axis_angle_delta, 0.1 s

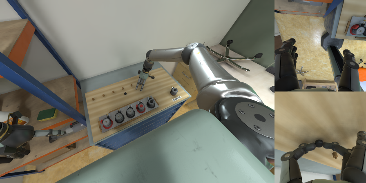R 641 -320 873, 10 23 -97, -78 63 7, 17, tips 0 -21 129, 23 97 134, 0 14 130, -23 97 134. L 348 313 1105, 0 0 -100, 0 -100 0, 126, tips 0 76 145, 23 -74 147, 0 -74 147, -23 -74 147. Base. Camera 121 -31 1550, 52 -25 -81, -43 -90 0

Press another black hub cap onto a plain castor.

right position: -1.3 1.0 2.3; gripper: 0.2; thumb: 0.0 0.2 -0.1; index: 0.0 -0.5 0.4; middle: 0.0 -0.2 -0.1; ring: 0.0 -0.5 0.3
left position: 0.0 0.0 0.0; rotation: -0.12 -0.99 -0.05 0.1
